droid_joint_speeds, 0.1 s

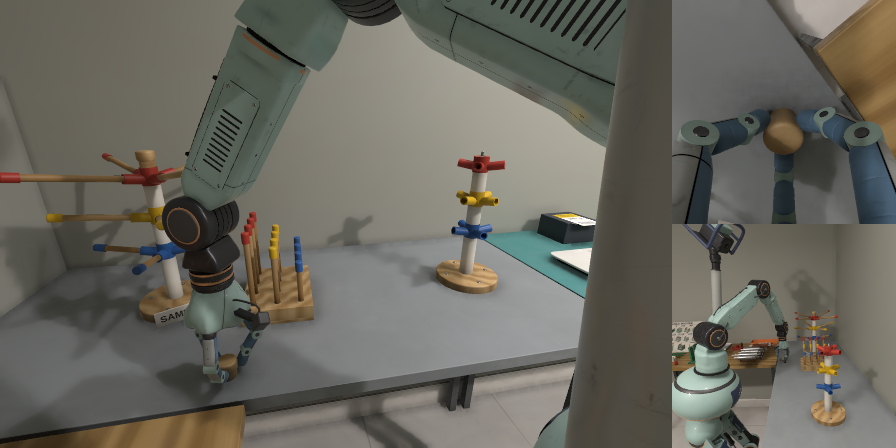R joints -55 49 94 -11 33 -46, 285 447 27, 1 0 -100, -34 94 0, 28, tips 0 -22 147, 18 10 147, -21 12 147. Torso joints 285. Base. Camera -135 335 401, 93 -16 -33, -18 -98 -2

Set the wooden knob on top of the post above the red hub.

[0.00, 0.00, 0.00, 0.00, 0.00, 0.00, 0.92, 0.000, 0.025, -0.012, -0.027, -0.024, -0.017, 0.024, -0.014, -0.014, 0.000, 0.000, 0.000, 0.00]
